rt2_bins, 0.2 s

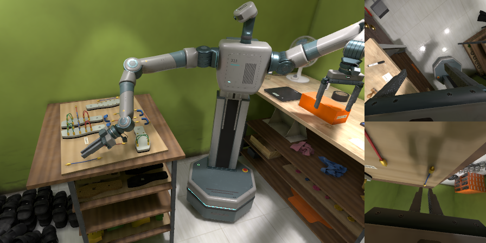R 644 -779 65, 46 -73 -50, 85 53 0, 19. L 472 380 370, 0 0 -100, 0 -100 0, 128. Base. Camera 1527 -204 833, -86 -8 -51, -12 99 4

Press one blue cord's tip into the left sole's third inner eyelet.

0 136 116 118 126 128 123 218 128 128 128 128 128 128 0 128 128 128
